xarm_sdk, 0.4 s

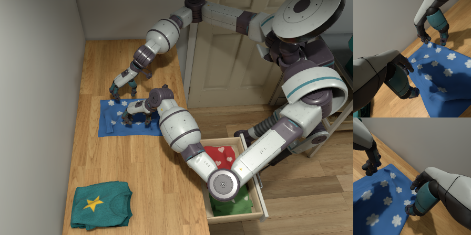R 825 -163 893, 0 0 -100, 98 19 0, 57, tips 21 19 154, 30 97 155, 6 97 154. L 760 10 892, -1 0 -100, -97 26 0, 58, tips 21 -19 153, 30 -97 155, 6 -98 155. Base. Camera 726 866 2019, -11 -60 -79, -99 11 5
right.set_servo_cartesian([824.9, -163.3, 892.6, -179.8, 0.0, 101.1])
right.set_gripper_position(409)
right.move_thumb(21.3, 19.4, 153.6)
right.move_index(29.9, 96.9, 154.8)
right.move_middle(5.9, 97.1, 154.5)
left.set_servo_cartesian([760.0, 10.4, 891.9, 179.7, -0.2, -104.8])
left.set_gripper_position(415)
left.move_thumb(21.2, -18.9, 153.3)
left.move_index(29.6, -97.3, 154.5)
left.move_middle(5.8, -97.6, 154.9)
base.move(0.0, 0.0, 0.0)

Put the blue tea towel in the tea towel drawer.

right.set_servo_cartesian([800.2, -187.8, 890.7, -179.2, -0.3, 102.6])
right.set_gripper_position(411)
right.move_thumb(21.3, 19.1, 153.6)
right.move_index(29.9, 97.1, 154.8)
right.move_middle(5.9, 97.2, 154.4)
left.set_servo_cartesian([778.9, 15.5, 891.5, 180.1, -0.6, -106.3])
left.set_gripper_position(418)
left.move_thumb(21.3, -18.6, 153.3)
left.move_index(29.5, -97.5, 154.6)
left.move_middle(5.8, -97.7, 154.9)
base.move(0.0, 0.1, 0.0)
